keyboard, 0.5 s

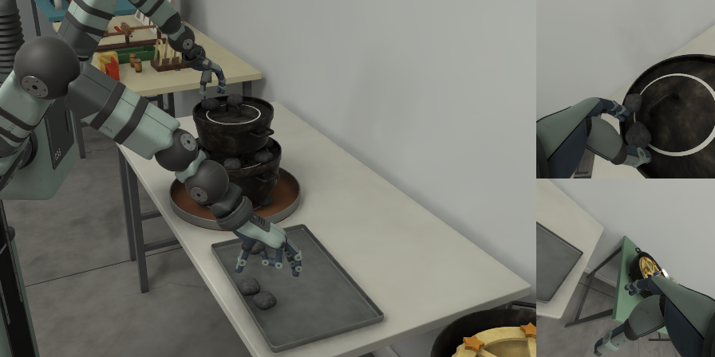R -1 651 910, 0 100 -1, 100 0 -2, 81, tips 12 -10 103, 20 89 105, 5 89 105, -9 34 56. L -157 611 1694, 0 100 0, -58 0 -81, 61, tips 13 -2 105, 20 -76 106, 6 -76 106, -8 -35 50. Base. Camera 1675, 0 46 89, 100 0 0

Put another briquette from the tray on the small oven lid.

R> s1 x1 L> d25 r11 s63 e20 z7 ring 0 2 5
